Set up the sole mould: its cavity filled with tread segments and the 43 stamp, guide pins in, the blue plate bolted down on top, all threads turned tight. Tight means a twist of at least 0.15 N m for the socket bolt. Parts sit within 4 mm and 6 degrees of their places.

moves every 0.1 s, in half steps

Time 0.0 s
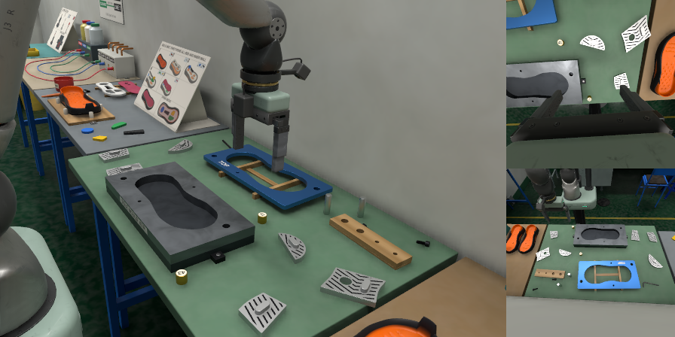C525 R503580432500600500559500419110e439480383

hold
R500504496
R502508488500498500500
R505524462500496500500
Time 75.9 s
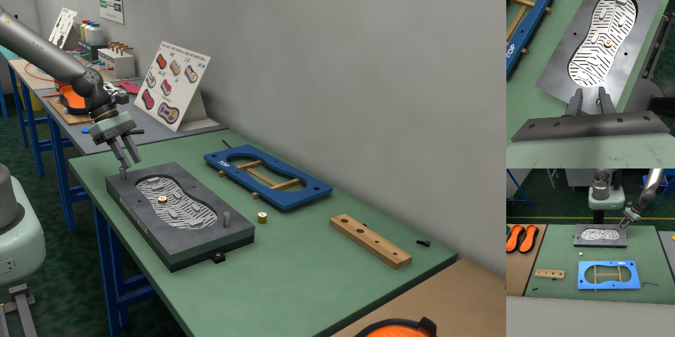C525 R426617501548585477457500410030e335513484

R619480534512518520500e637482549
R629496539514520520500
R629502541514522520500
R629502541516520520500
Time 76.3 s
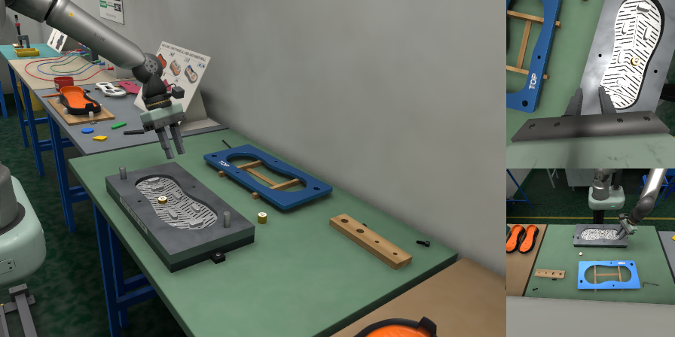C525 R456613510529593479442500418030e366512494

R631502541518520520500
R631502541518520518500
R631504543518520518500
R627508543518520518500e644570495
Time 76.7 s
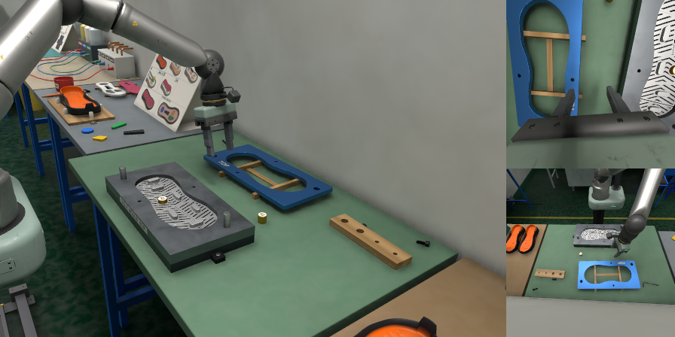C525 R485614519512598487430499428060e400521497

R627516543520520516500e644584485
R607534538518518512500
R581554528514512510500
R548556521510508506500
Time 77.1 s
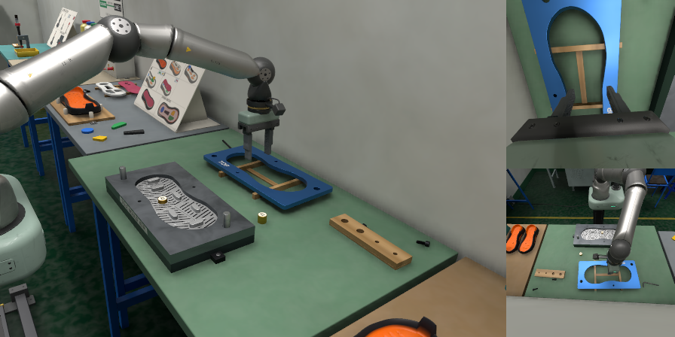C525 R509620526501600498422499438060e428540492

R520542512
R502522506
hold
hold
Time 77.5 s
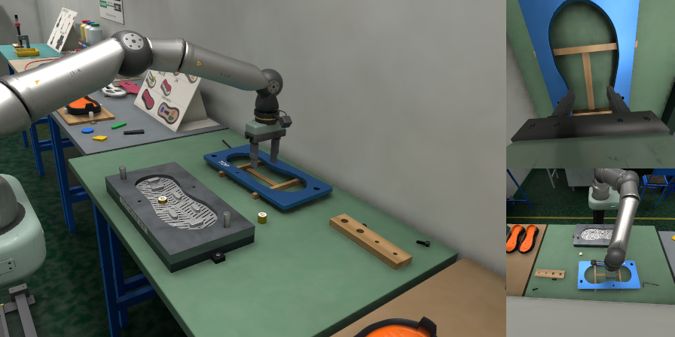C525 R512626527500600500421500439060e431545491

R498502502
hold
hold
R502512498
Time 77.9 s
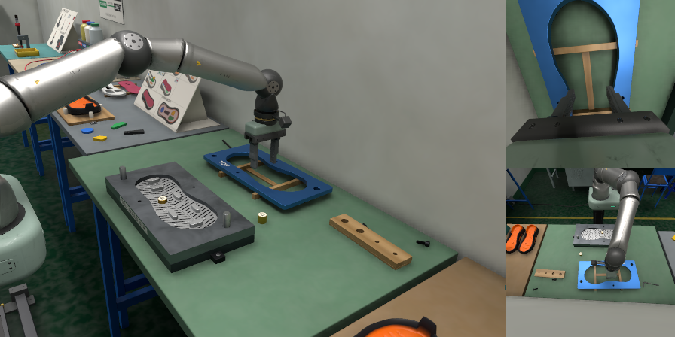C525 R511626527500600500421500439060e431545491

R504526494
R502530494
R500526498
R500518500
